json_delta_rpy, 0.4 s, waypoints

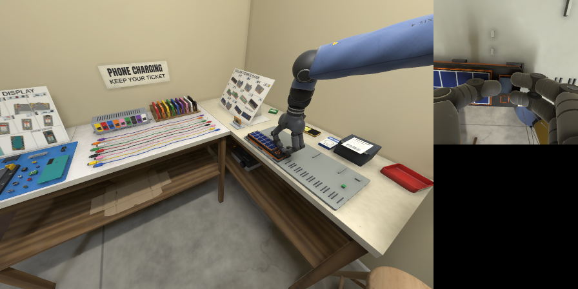R 749 -50 47, 0 -1 -100, -62 -78 1, 13, tips 0 -18 159, 15 17 160, -15 17 160. Camera 136 30 475, 74 31 -60, 38 -92 0

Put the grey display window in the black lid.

{"arm": {"position": {"x": -1.7, "y": 0.2, "z": -5.1}, "rotation": {"roll": 0.1, "pitch": 0.1, "yaw": 1.5}, "grip": 0.00, "thumb": {"thumb_x": 0.0, "thumb_y": 7.0, "thumb_z": -4.0}, "index": {"index_x": 0.0, "index_y": -4.9, "index_z": -2.1}, "middle": {"middle_x": 0.0, "middle_y": -4.9, "middle_z": -2.1}}}
